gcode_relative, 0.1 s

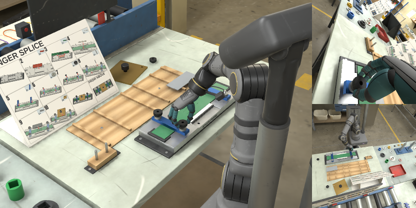R 368 -154 69, 0 0 -100, 58 81 -1, 24, tips 10 21 105, 21 57 105, 5 57 105. Base. Camera -304 761 953, 53 -62 -58, -77 -64 -2

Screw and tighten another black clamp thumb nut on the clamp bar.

G91 G1 X1.4 Y3.3 Z0.3 A0.0 B0.0 C0.0 S26.4
M100 (thumb) -0.5 -1.1 0.3
M100 (index) 0.1 1.1 0.1
M100 (middle) 0.0 1.1 0.8
